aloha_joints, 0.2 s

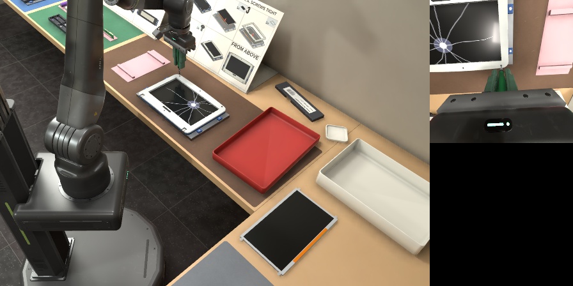R joints -63 31 83 1 66 -160, 335 404 83, -1 -1 -100, -68 73 0, 17. Torso joints 348. Base. Camera 370 -765 900, 7 69 -72, 100 -4 5
[-1.101, 0.542, 1.457, 0.010, 1.153, -2.795, 0.15, 0.348, 0.000, 0.000, 0.000]

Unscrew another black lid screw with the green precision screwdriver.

[-1.098, 0.539, 1.457, 0.015, 1.153, -2.341, 0.07, 0.348, 0.000, 0.000, 0.000]
